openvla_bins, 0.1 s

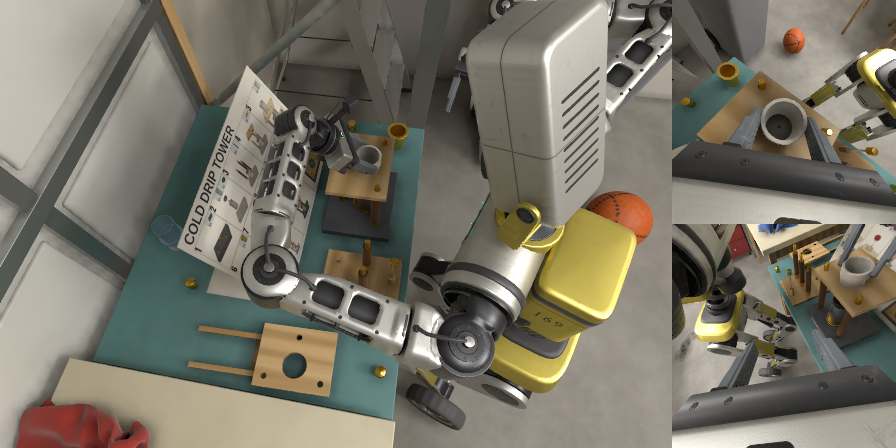R 287 -242 908, -27 94 22, -92 -32 22, 76. L 66 -147 917, 67 16 72, 27 85 -45, 59. Base. Camera 971, -5 -45 -89

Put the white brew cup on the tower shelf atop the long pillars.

128 128 128 128 128 128 177 128 129 130 128 128 128 113 128 128 128
